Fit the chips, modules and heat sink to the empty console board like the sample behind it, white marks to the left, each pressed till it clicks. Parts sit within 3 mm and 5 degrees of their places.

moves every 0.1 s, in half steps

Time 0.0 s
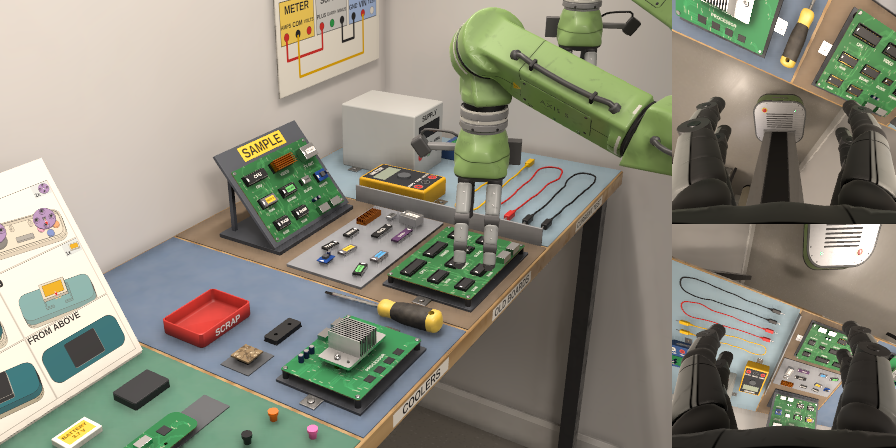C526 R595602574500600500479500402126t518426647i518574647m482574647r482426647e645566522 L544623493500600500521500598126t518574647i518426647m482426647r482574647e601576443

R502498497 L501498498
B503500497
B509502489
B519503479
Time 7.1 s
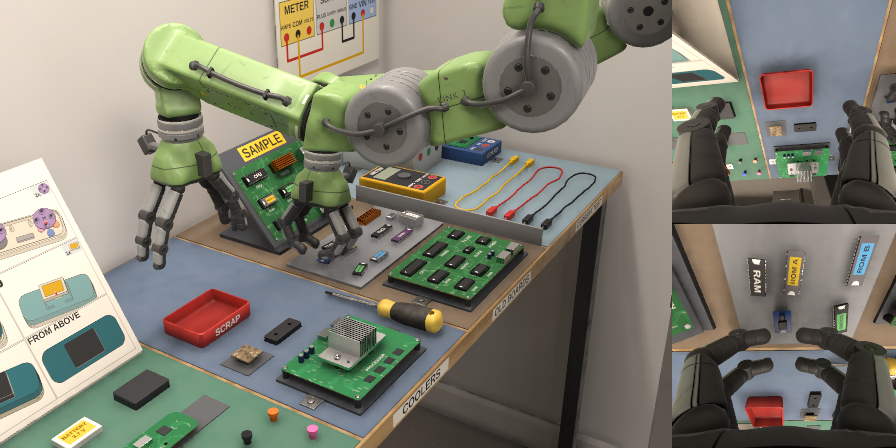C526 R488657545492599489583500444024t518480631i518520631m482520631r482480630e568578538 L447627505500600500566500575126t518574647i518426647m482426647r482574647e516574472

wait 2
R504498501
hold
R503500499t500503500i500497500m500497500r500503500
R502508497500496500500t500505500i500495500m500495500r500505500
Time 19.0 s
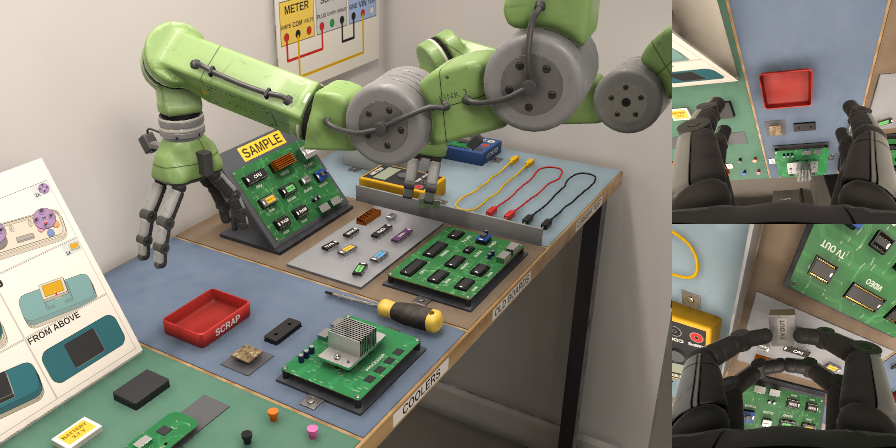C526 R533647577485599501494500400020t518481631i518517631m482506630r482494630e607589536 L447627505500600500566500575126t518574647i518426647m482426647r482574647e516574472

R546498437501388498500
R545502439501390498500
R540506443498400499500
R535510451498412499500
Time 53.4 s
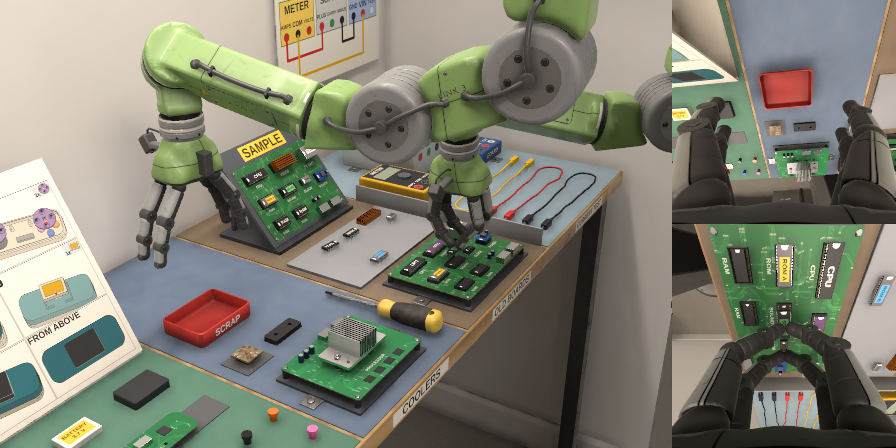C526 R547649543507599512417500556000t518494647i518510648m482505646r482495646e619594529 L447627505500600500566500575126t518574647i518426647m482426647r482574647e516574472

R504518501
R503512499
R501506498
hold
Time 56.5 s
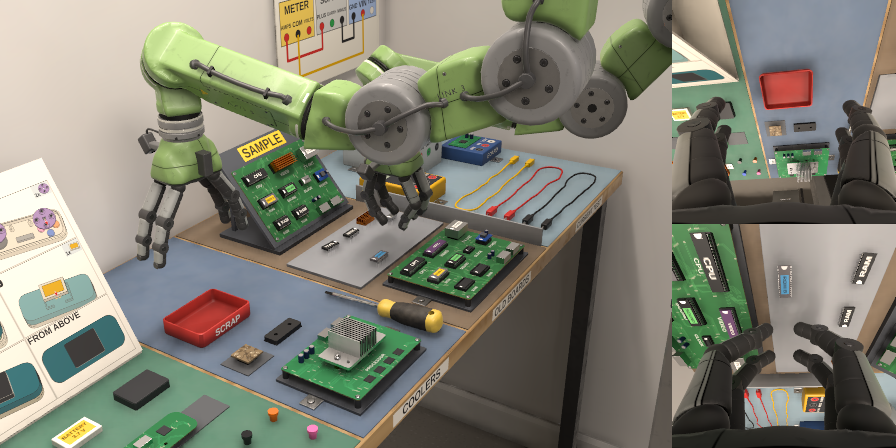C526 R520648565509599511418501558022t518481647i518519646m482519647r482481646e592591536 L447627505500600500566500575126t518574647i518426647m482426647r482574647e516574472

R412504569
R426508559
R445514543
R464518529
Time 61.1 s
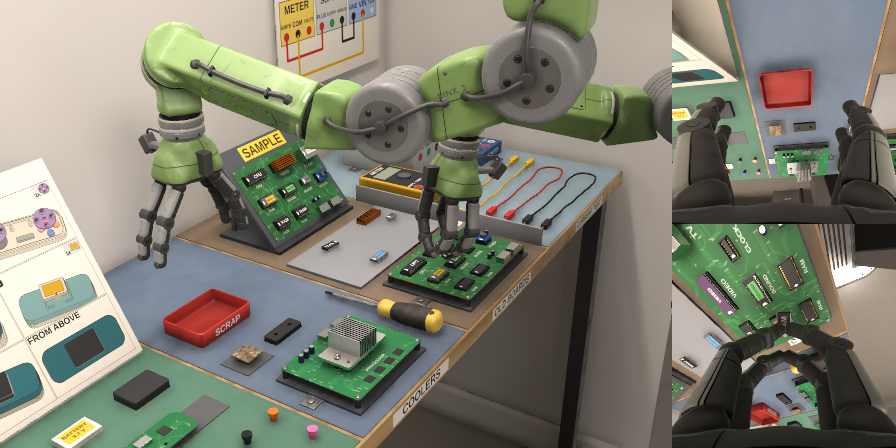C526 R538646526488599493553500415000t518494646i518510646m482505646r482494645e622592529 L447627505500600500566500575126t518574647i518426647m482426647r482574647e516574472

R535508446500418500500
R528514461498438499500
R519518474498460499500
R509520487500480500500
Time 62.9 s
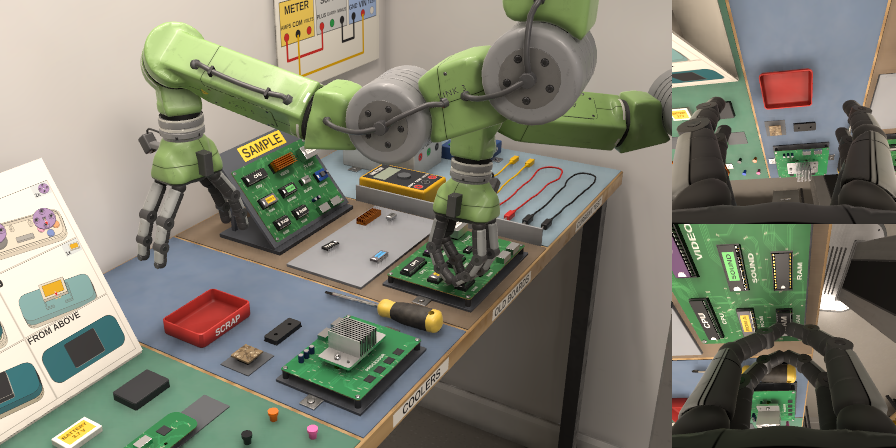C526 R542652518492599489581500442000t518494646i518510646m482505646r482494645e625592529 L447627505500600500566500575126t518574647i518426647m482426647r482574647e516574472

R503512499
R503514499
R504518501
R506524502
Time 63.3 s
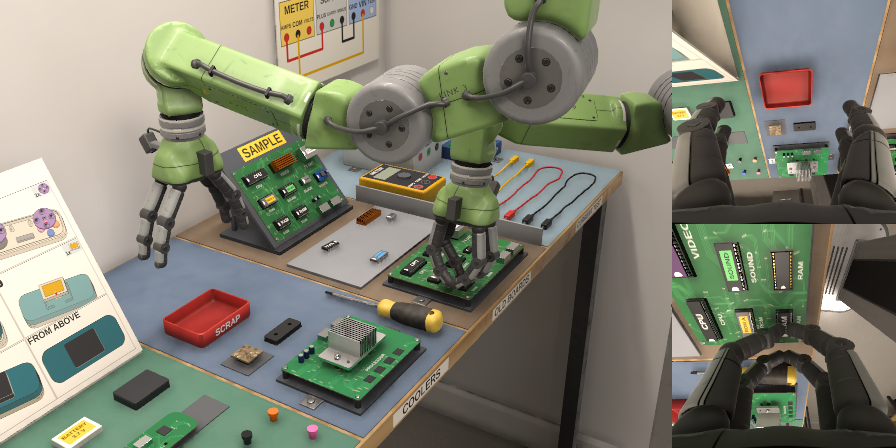C526 R542653518491599489581501442000t518494646i518511646m482505646r482494645e625592529 L447627505500600500566500575126t518574647i518426647m482426647r482574647e516574472

R507528500498500499500
R507528500
R507528500
hold
hold
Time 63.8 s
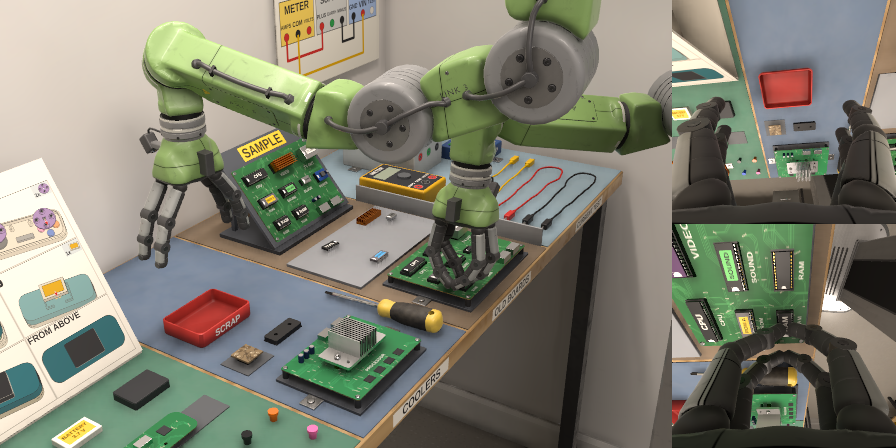C526 R542654518492599490581501442001t518495645i518512645m482505646r482494645e624592529 L447627505500600500566500575126t518574647i518426647m482426647r482574647e516574472

R509506501t501508496i500484494m500488494r500512494
R508486503t501499499i500493498m500498498r500502498
R503474514t501491500i500504500m500509500r500491500
R493466529t500488501i500509501m500513501r500488501
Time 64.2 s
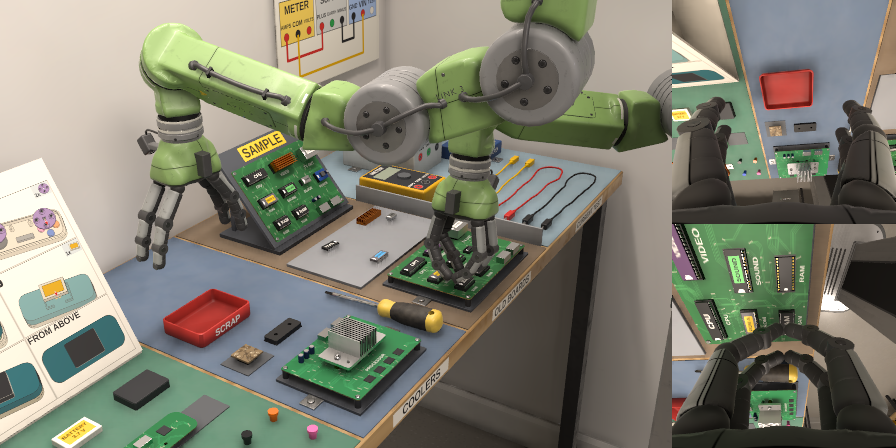C526 R542651520492599489581500442005t519489645i518510645m482509645r482490645e625592529 L446627505500600500566500575126t518574647i518426647m482426647r482574647e516574472

R486474551i500510502
R478484570500498500500t500495501
R471492588
R465494601502498501500
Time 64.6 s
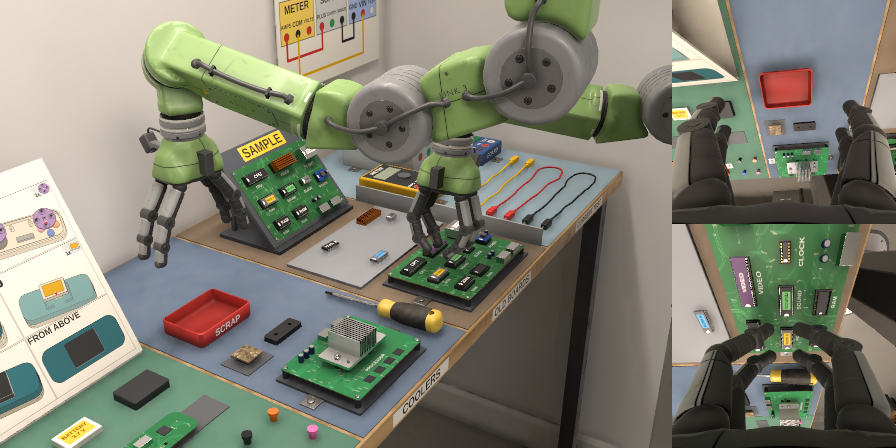C526 R537647536492599488582500443020t518482647i518518646m482518647r482482646e619591529 L447627505500600500566500575126t518574647i518426647m482426647r482574647e516574472

R463496607502498501500
R463498607
R466498607500498500500
R466498607
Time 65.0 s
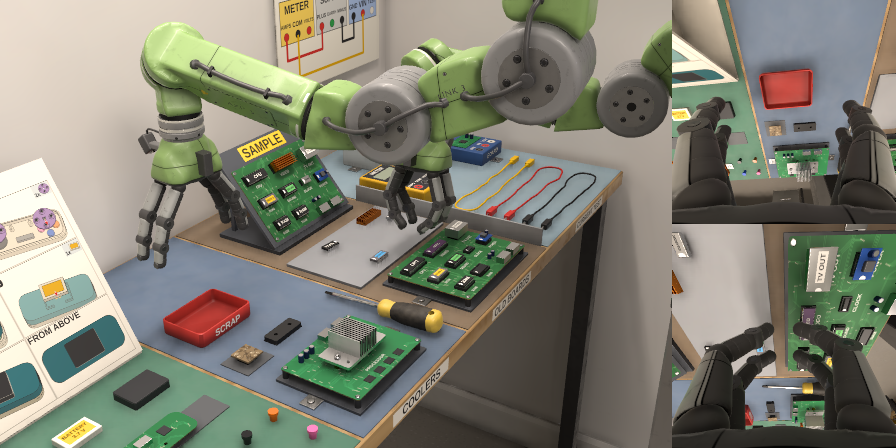C526 R529647558492599487583499444020t519482647i518518646m482518647r482482646e606590534 L447627505500600500566500575126t518574647i518426647m482426647r482574647e516574472

R465500608502498501500
R464502606504496501500
R468504596
R472508582
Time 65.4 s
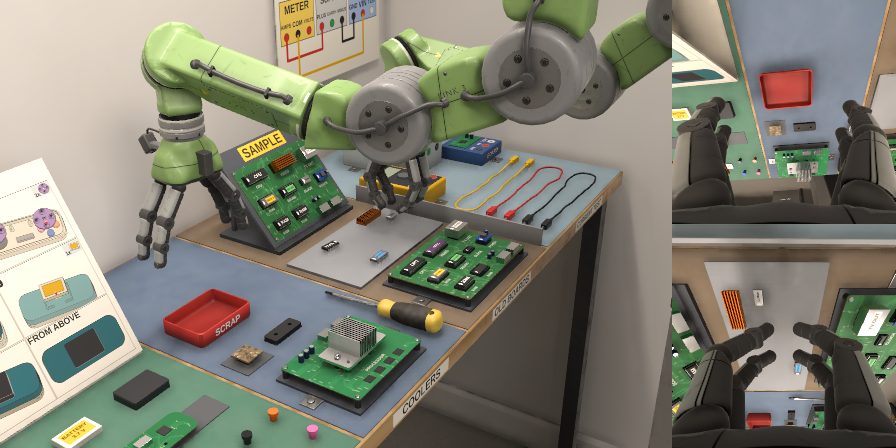C526 R522648580493599488584499446020t519482647i518518646m482518647r482482646e593586545 L447627505500600500566500575126t518574647i518426647m482426647r482574647e516574472

R481512559502500501500
R488516537
R495518516
R497516498
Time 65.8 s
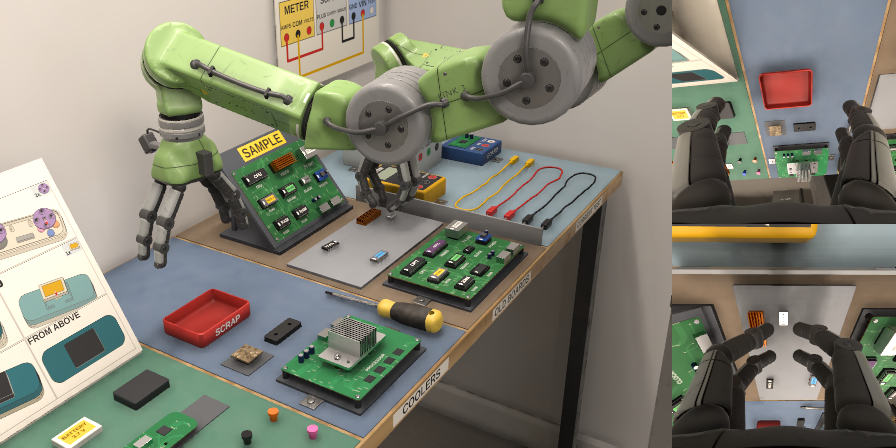C526 R519652587493599488584500446020t519482647i518518646m482518647r482482646e587584550 L447627505500600500566500575126t518574647i518426647m482426647r482574647e516574472

R497510493
R501506496
hold
R501500498
hold
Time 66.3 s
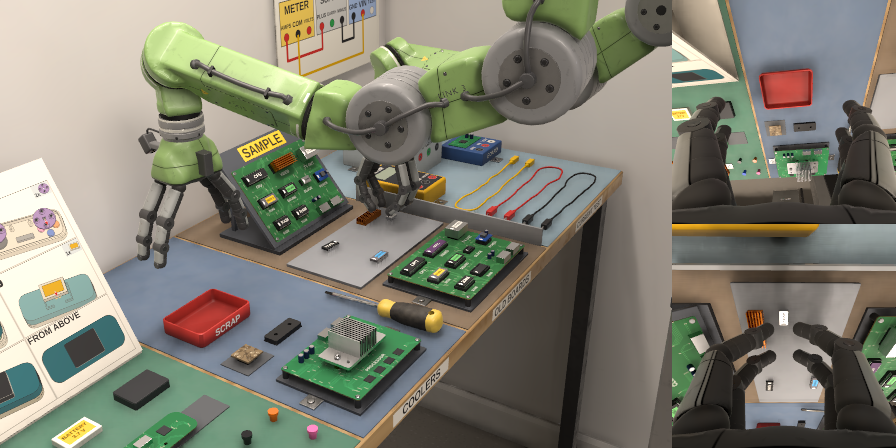C526 R518653586492599488584500446020t519482647i518518646m482518647r482482646e587585550 L447627505500600500566500575126t518574647i518426647m482426647r482574647e516574472

hold
R504510498t500503500i500498500m500497500r500502500
R507518497500502500500t500505500i500496500m500495500r500504500
R506518499t500505500i500496500m500495500r500504500
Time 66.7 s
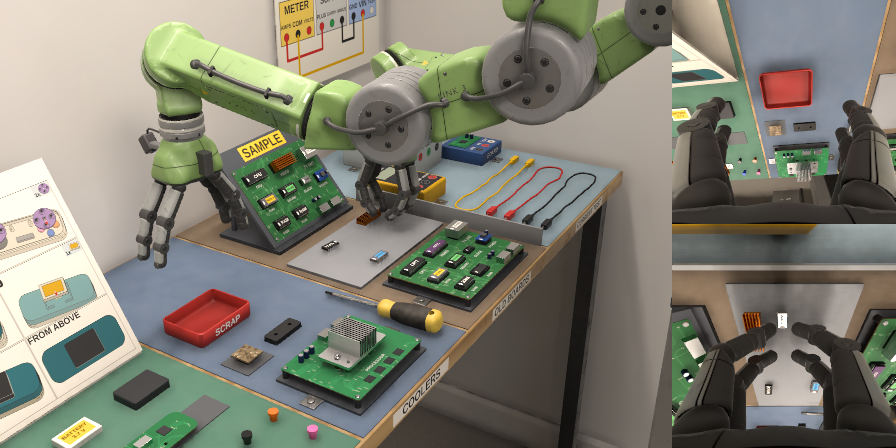C526 R519656586492599488584500445014t518486647i518516646m482515647r482484646e587585550 L447627505500600500566500575126t518574647i518426647m482426647r482574647e516574472

R503512499t500505500i500496500m500495500r500504500
R502506501t500505500i500496500m500495500r500504500
Rt500505500i500496500m500495500r500504500
R503500499t500499500i500495500m500495500r500504500
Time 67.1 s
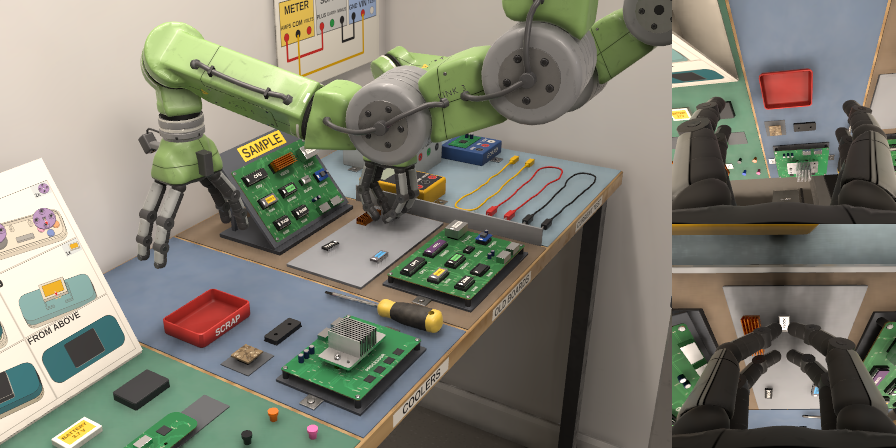C526 R519657586492599489584500445005t518491647i518512647m482510647r482489646e587585550 L447627505500600500566500575126t518574647i518426647m482426647r482574647e516574472

Ri500495500m500495500r500504500
Ri500501500m500495500r500505500
Ri500502500r500505500
Rt500502499i500497499m500497499r500502499
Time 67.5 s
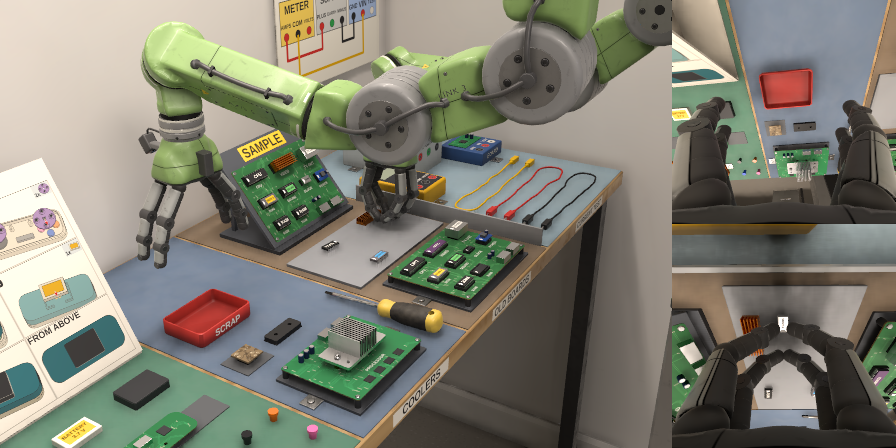C526 R519657586492599489583500445007t518489647i518511647m482506647r482493647e587585550 L447627505500600500566500575126t518574647i518426647m482426647r482574647e516574472

Rt500507497i500489496m500491495r500508496
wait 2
Ri500492497m500491496r500509496
Rt500505498i500491496m500489495r500510495
R503498499t500506497i500490495m500488494r500511494
R503488499t500507497i500489495m500487494r500512494
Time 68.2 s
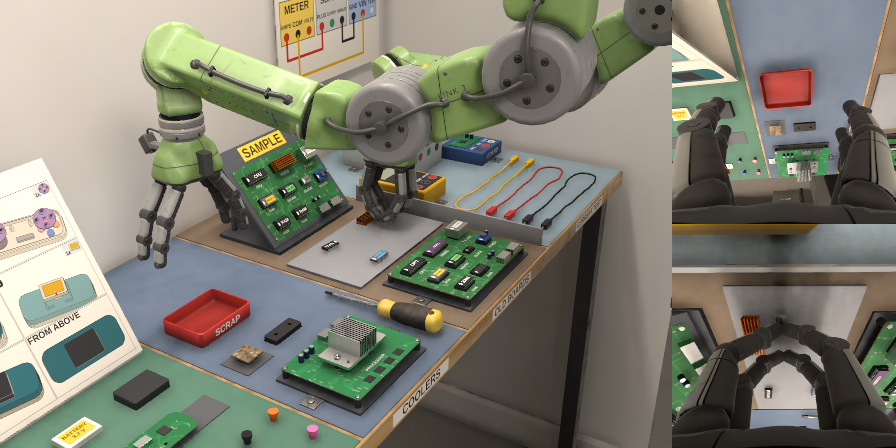C526 R519657586493599489584500445000t518492645i518506645m482505646r482493646e587585550 L447627505500600500566500575126t518574647i518426647m482426647r482574647e516574472

R502474497t500508497i500488494m500486493r500513494
R509458489t500509496i500486493m500484492r500514493
R522452474
R537458455500502500500
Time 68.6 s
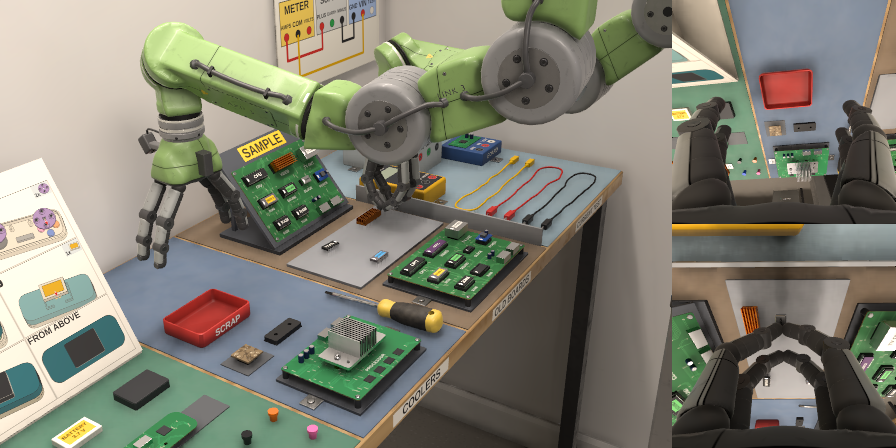C526 R521649584492599489583500445000t518492646i518506645m482504646r482494646e590586548 L447627505500600500566500575126t518574647i518426647m482426647r482574647e516574472

R549470436
R561482421
R568490411
R573498407
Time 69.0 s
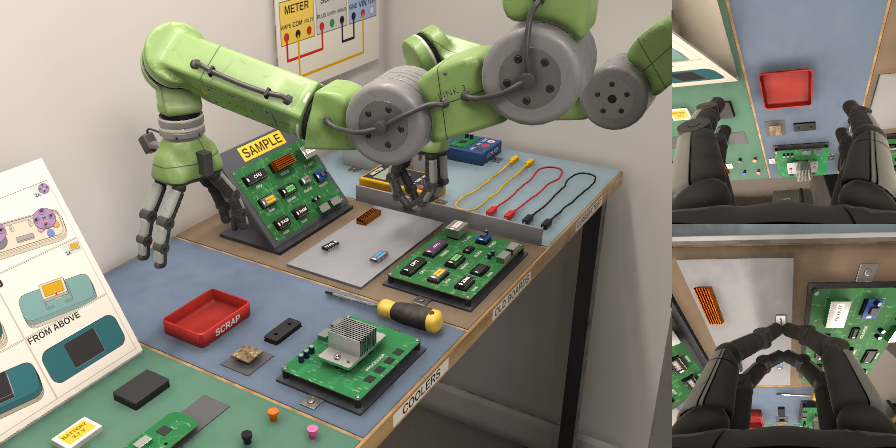C526 R532645568492599489583501444000t518492646i518506645m482504646r482494646e605589537 L447627505500600500566500575126t518574647i518426647m482426647r482574647e516574472

R570502407
R566506414498502499500
R558510426
R542516446
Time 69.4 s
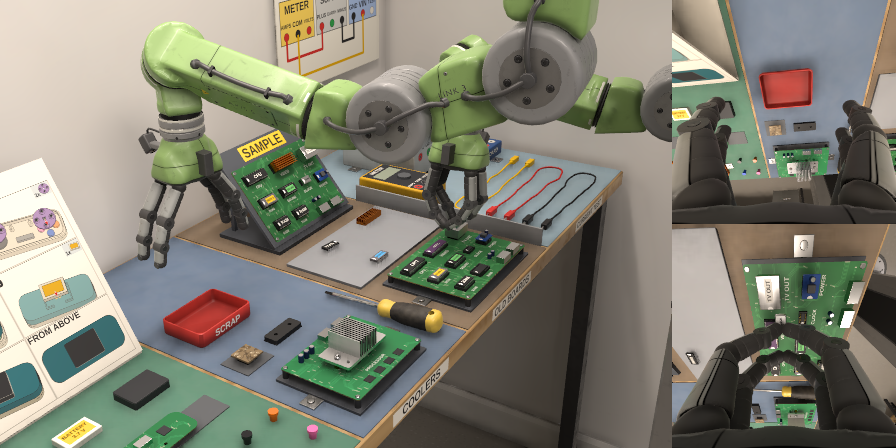C526 R545646551492599489582501443000t518492646i518506645m482504646r482494646e622590528 L447627505500600500566500575126t518574647i518426647m482426647r482574647e516574472

R529520464
R514520483
R506518494
R501512498
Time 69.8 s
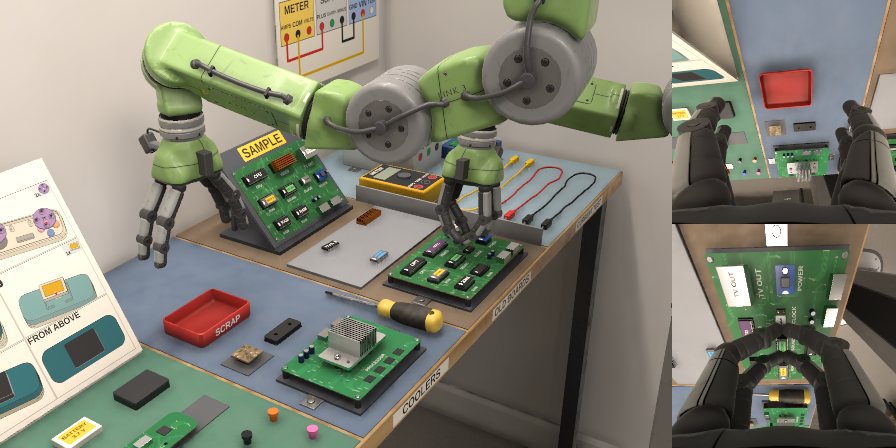C526 R549650546492599489582500443000t518492646i518506645m482504646r482494646e626591526 L447627505500600500566500575126t518574647i518426647m482426647r482574647e516574472

R503508499
hold
hold
hold
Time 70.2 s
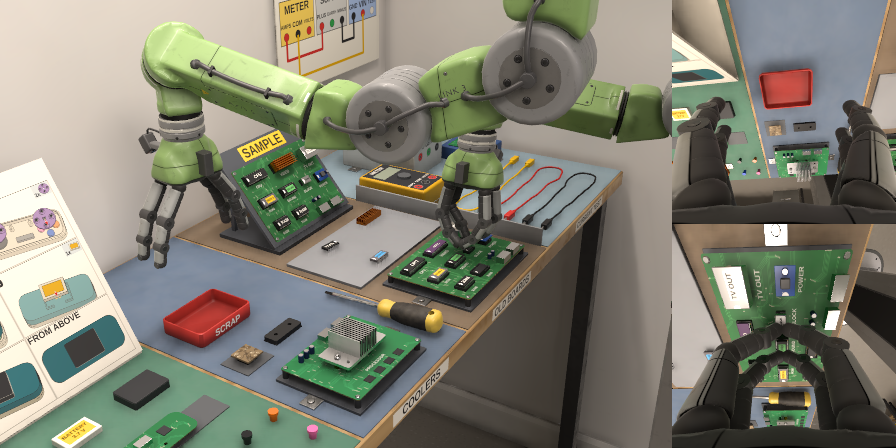C526 R549651546492599489582500443000t518492646i518506645m482504646r482494646e626591526 L447627505500600500566500575126t518574647i518426647m482426647r482574647e516574472

R501502498
R499504497
R499506497
R501508498
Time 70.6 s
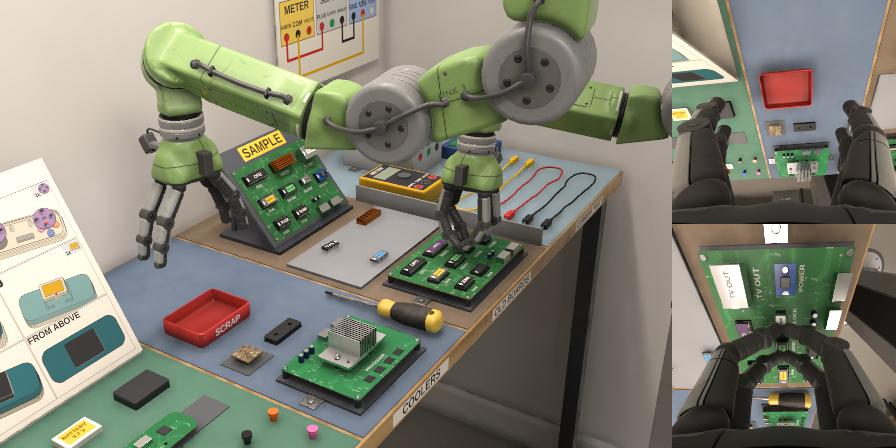C526 R549652546492599489582500443000t518492646i518506645m482504646r482494646e626591526 L447627505500600500566500575126t518574647i518426647m482426647r482574647e516574472

R503512499
R503514499
R506516499
R506524499
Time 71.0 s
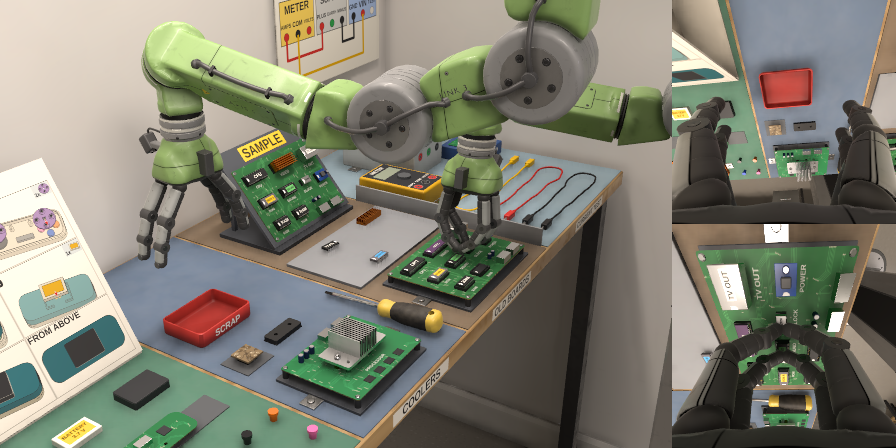C526 R549653546492599489582501443000t518492645i518506645m482504646r482494646e626591526 L447627505500600500566500575126t518574647i518426647m482426647r482574647e516574472

R506528499
R507528500
hold
hold
R507504497t500506498i500488495m500488493r500512494
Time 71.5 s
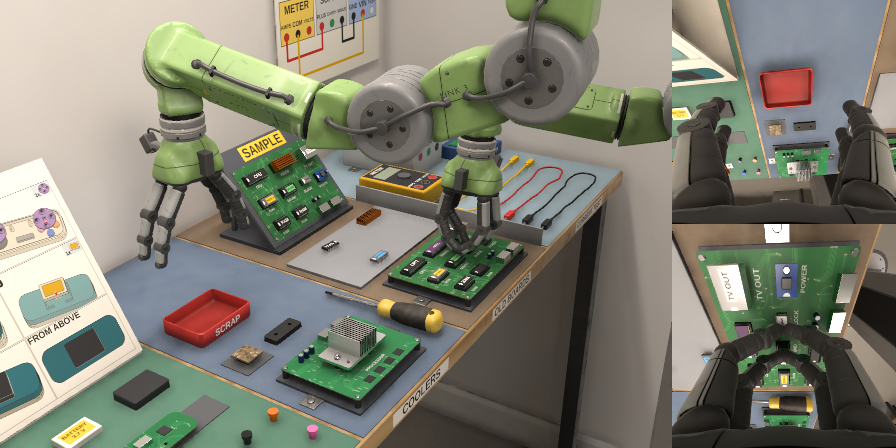C526 R549653546492599490582501443000t518493644i518507644m482504646r482494646e626592526 L447627504500600500566500575126t518574647i518426647m482426647r482574647e516574472

R506484499t500498500i500499499m500500498r500501498
R496474509t500489501i500512501m500513500r500489500
R485472523t500487501i500518502m500517501r500484501
R472480539503500499500
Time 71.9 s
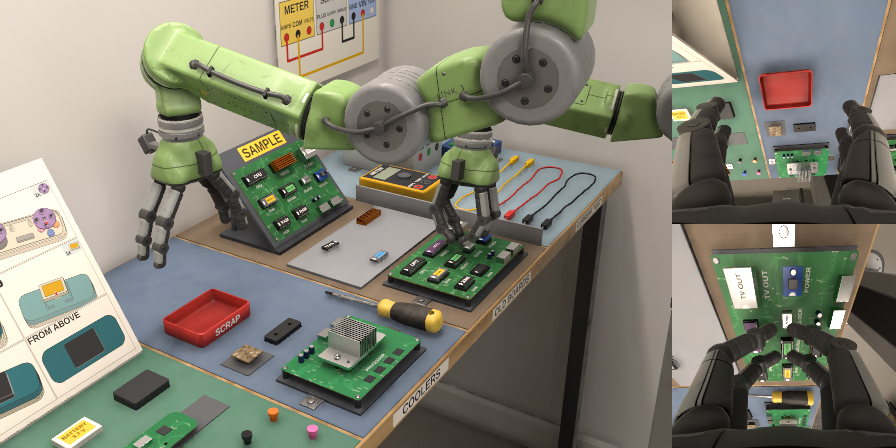C526 R548650547492599489582500443010t518485646i518511645m482511645r482488645e624591527 L447627505500600500566500575126t518574647i518426647m482426647r482574647e516574472

R457488555505502496500t500495501i500508501
R441492571505502496500
R432496582505500496500t500499500
R431498587507500497500m500501500
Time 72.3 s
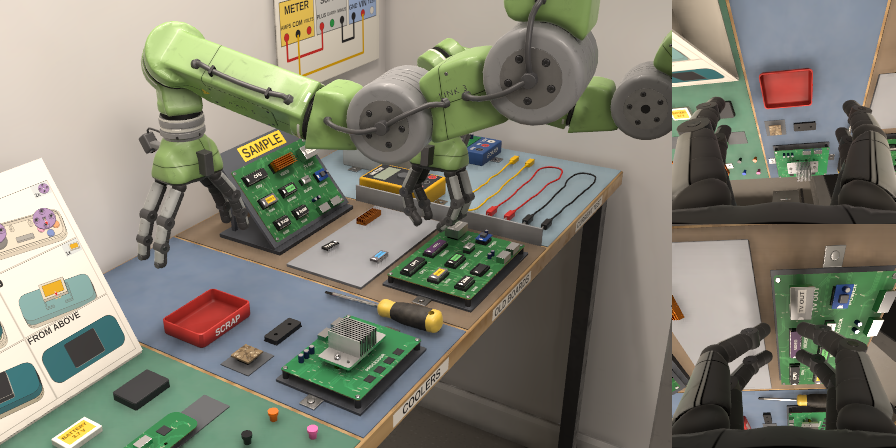C526 R536648562495600492582499443029t518478647i518522646m482522647r482477646e608590534 L447627505500600500566500575126t518574647i518426647m482426647r482574647e516574472

R431496587508502495500
R432498585508502495500
R434500583508500498500
R441504576508500498500
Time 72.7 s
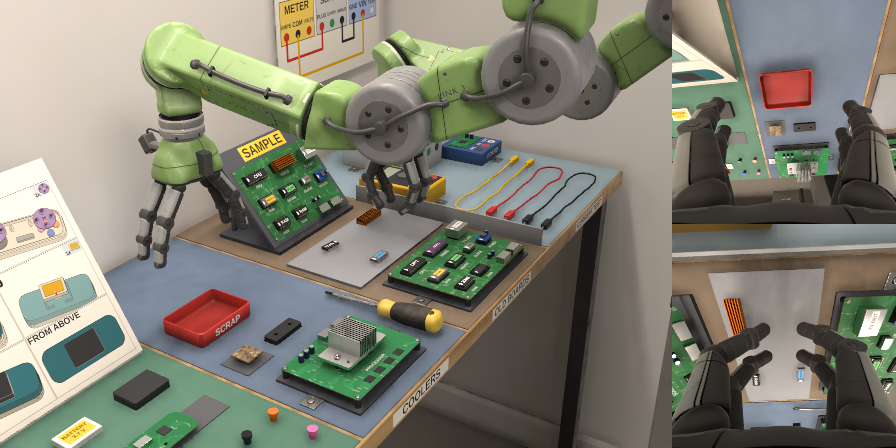C526 R521648580499600496582499442029t518477646i518522646m482523647r482477646e590586545 L447627505500600500566500575126t518574647i518426647m482426647r482574647e516574472

R447506566
R462510547506502499500
R478516531
R488518511
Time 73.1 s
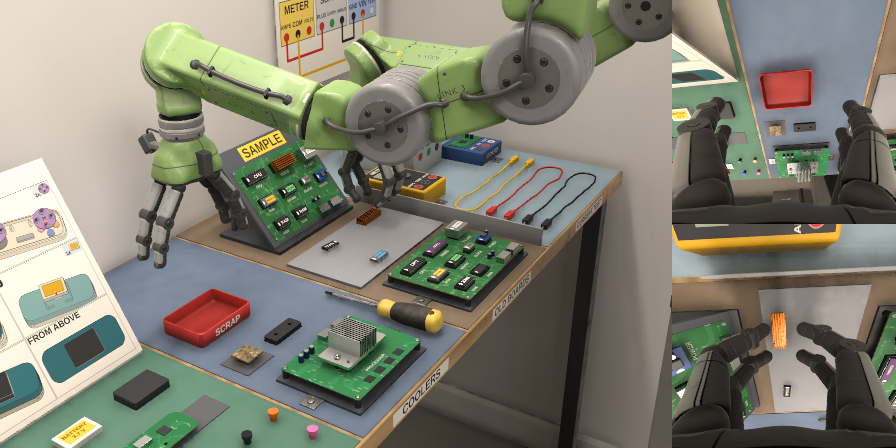C526 R512651592500600499581499442029t518477646i518522646m482523647r482477646e579580553 L447627505500600500566500575126t518574647i518426647m482426647r482574647e516574472

R496514499
R499510494
R502506494
hold
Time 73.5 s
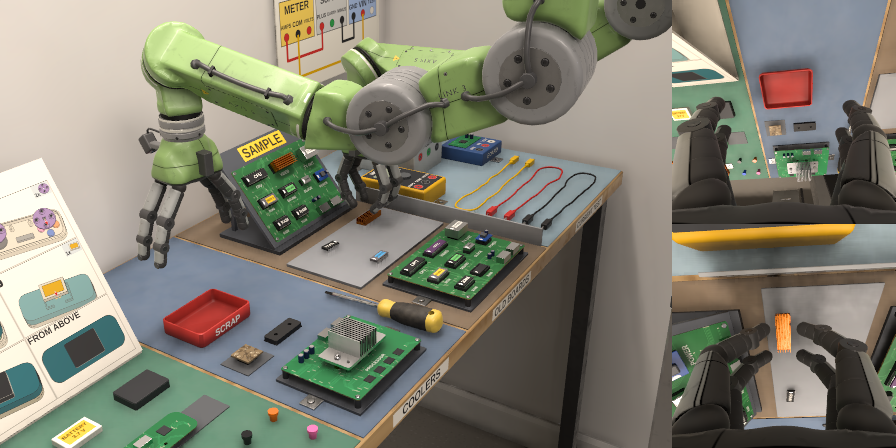C526 R511653591500600500581500442029t518477646i518522646m482523647r482477646e578580553 L447627505500600500566500575126t518574647i518426647m482426647r482574647e516574472

hold
hold
R503510499500498500500t500505500i500496500m500495500r500505500
R504520498500494500500
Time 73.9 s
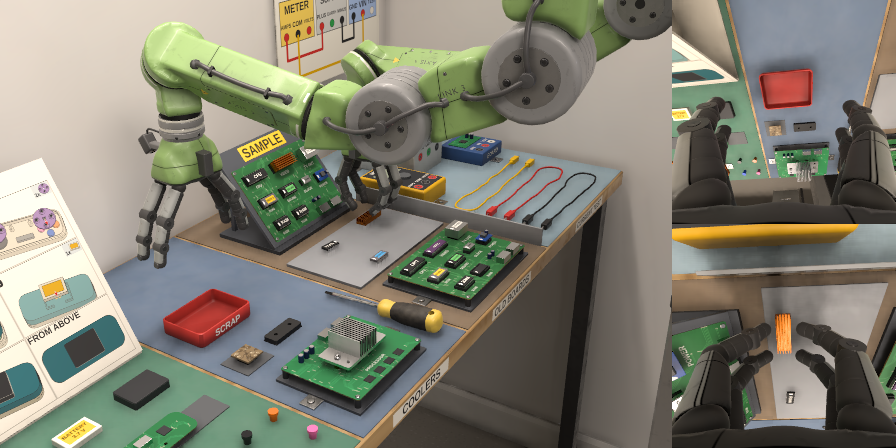C526 R511655591500600500582500443025t518480647i518521646m482520647r482479646e578580553 L447627505500600500566500575126t518574647i518426647m482426647r482574647e516574472

R505520496t500505500i500496500m500495500
R503512499t500505500i500496500m500495500r500505500
Rt500505500i500496500m500495500
R503502499t500505500i500496500m500495500r500505500
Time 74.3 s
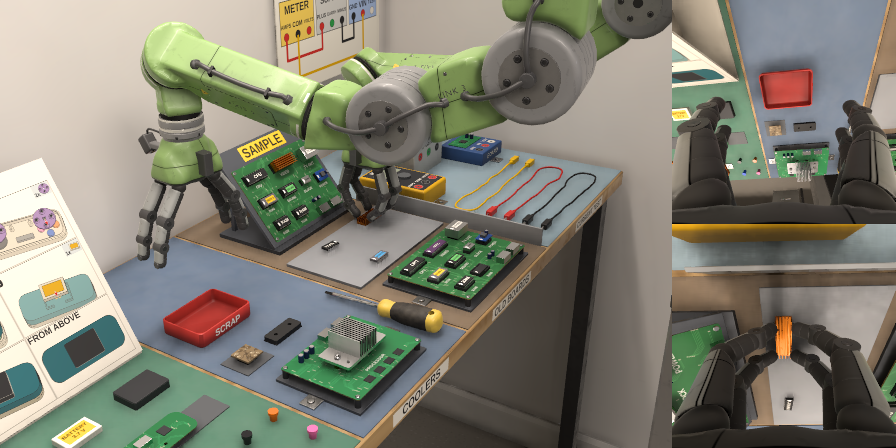C526 R511657591500600500583500444014t518486647i518516646m482515647r482485646e577581553 L447627505500600500566500575126t518574647i518426647m482426647r482574647e516574472

Rt500498500i500496500m500495500r500505500
Ri500496500m500499500r500499500
Rt500505499i500495499m500494498r500505498
Rt500508498i500493497m500491496r500509496
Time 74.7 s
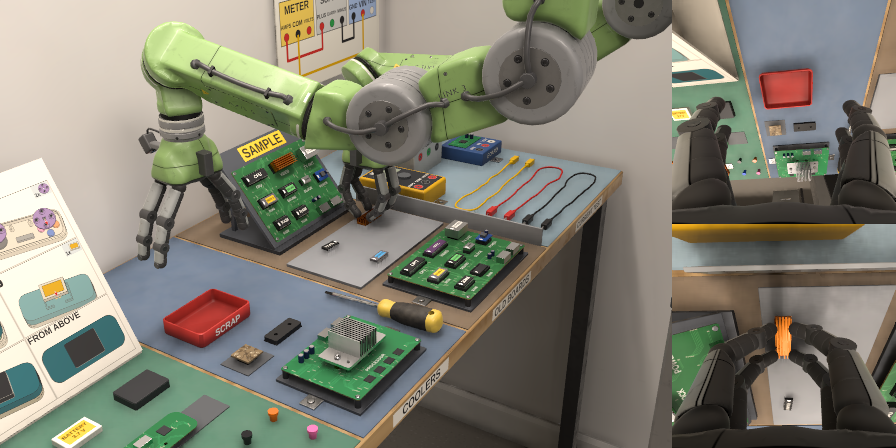C526 R511657591500600500583500444010t518487646i518513647m482512647r482486646e577581553 L447627505500600500566500575126t518574647i518426647m482426647r482574647e516574472

hold
R503502499t500505498i500493497m500492497r500508497
Rt500504499i500493498m500491497r500509497
Rt500505498i500492497m500490496r500510496
Rt500506497i500491496m500489495r500512495
Rt500507497i500489495m500487494r500513495
R503500499t500508497i500488495m500486494r500514495
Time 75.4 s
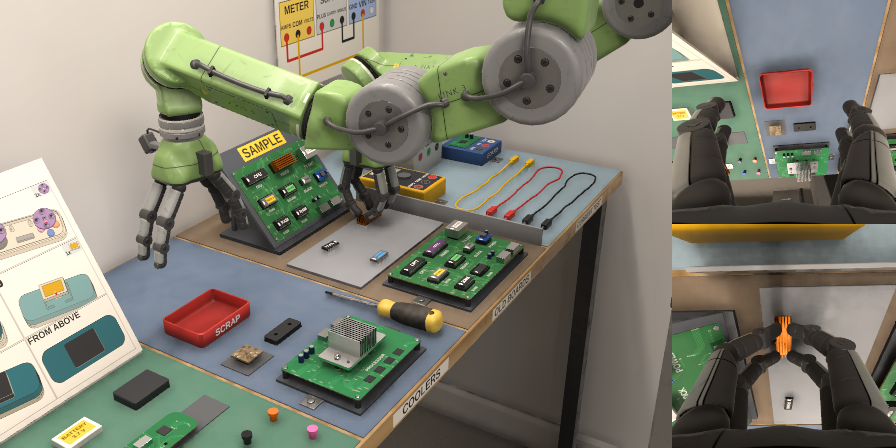C526 R511657591500600500583500444004t518491645i518511645m482511646r482488646e577581553 L447627505500600500566500575126t518574647i518426647m482426647r482574647e516574472

R503490499t500509496i500487494m500485493r500515494
R504476498
R509458489
R519452474
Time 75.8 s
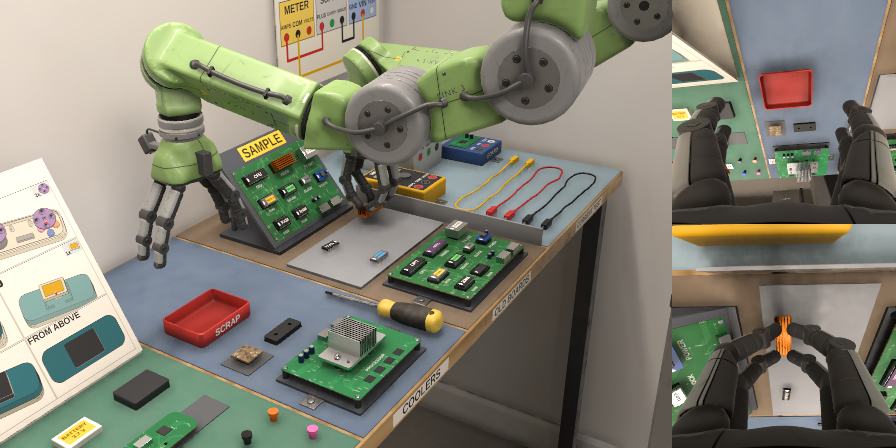C526 R512651590500600500583500444004t518491646i518511645m482511646r482488646e579581552 L447627505500600500566500575126t518574647i518426647m482426647r482574647e516574472

R532456454
R544468436
R554480421
R561490411
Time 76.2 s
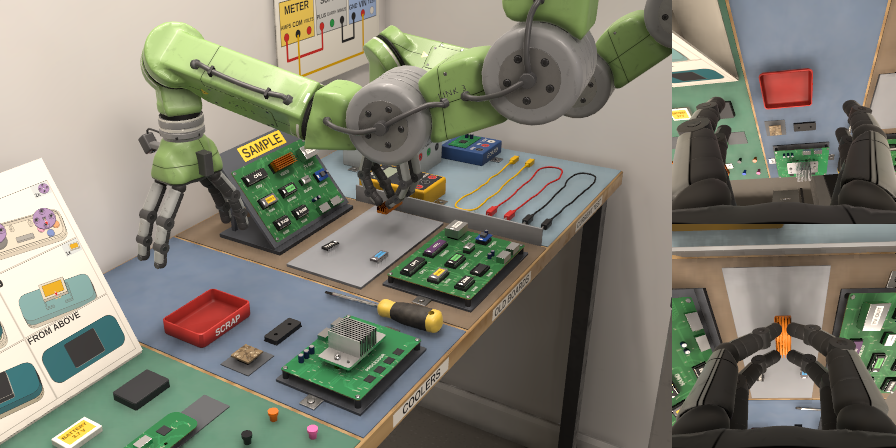C526 R521645576499600500583501444004t518491646i518511645m482511646r482488646e590585543 L447627505500600500566500575126t518574647i518426647m482426647r482574647e516574472

R563498407
R563502407
R558504416
R550508427
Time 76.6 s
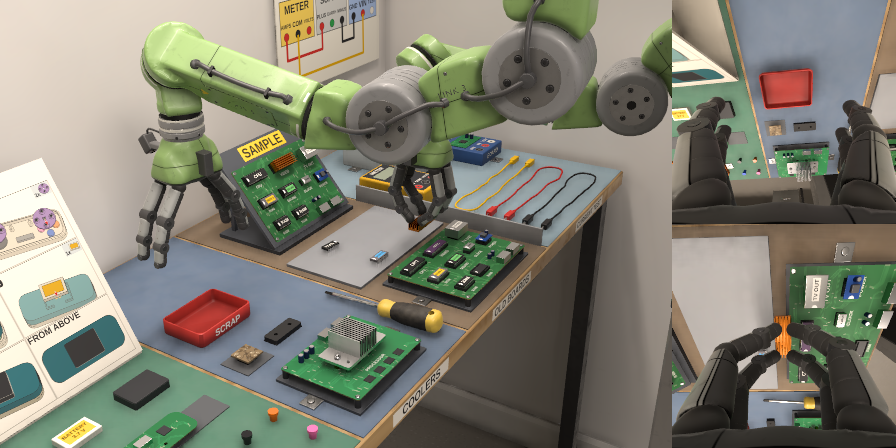C526 R532645559499600500583501444004t518491646i518511645m482511646r482488646e605589534 L447627505500600500566500575126t518574647i518426647m482426647r482574647e516574472

R538512446
R524514463
R512516482
R506518494
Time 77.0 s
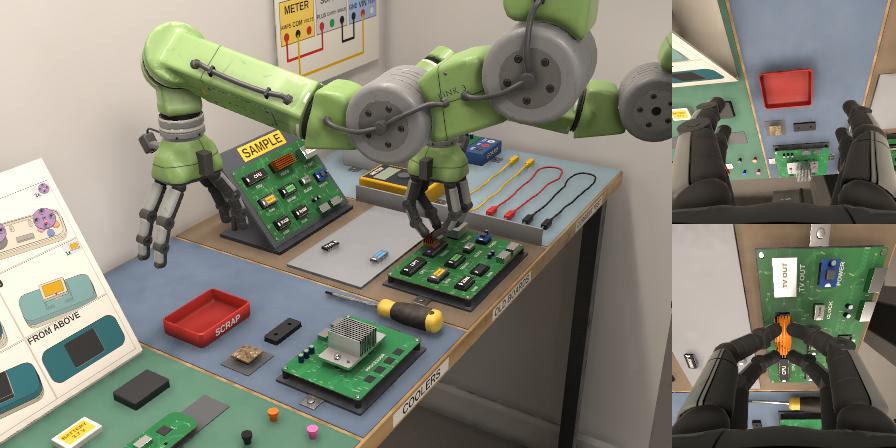C526 R538649551500600500583500444004t518491646i518511645m482511646r482488646e612591531 L447627505500600500566500575126t518574647i518426647m482426647r482574647e516574472

R503512499
R503506499
R503502499
hold
hold
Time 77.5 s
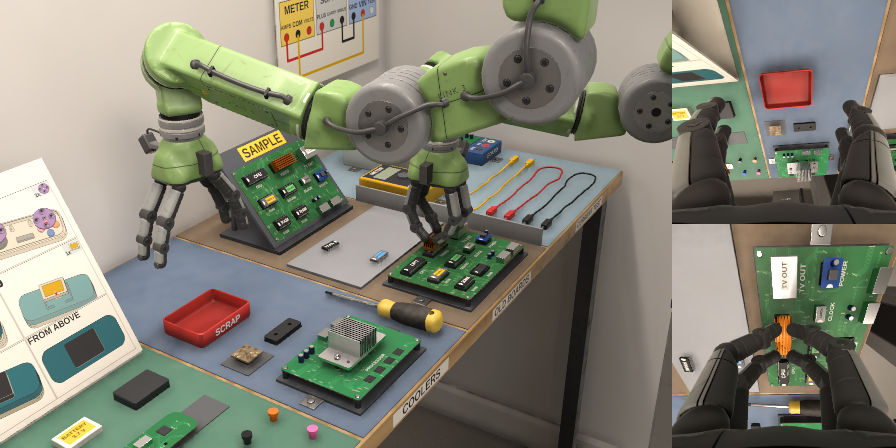C526 R538650551500600500583500444004t518491646i518511645m482511646r482488646e612591531 L447627505500600500566500575126t518574647i518426647m482426647r482574647e516574472

hold
R500502500502502501500
R498504499502504501500
R498504499
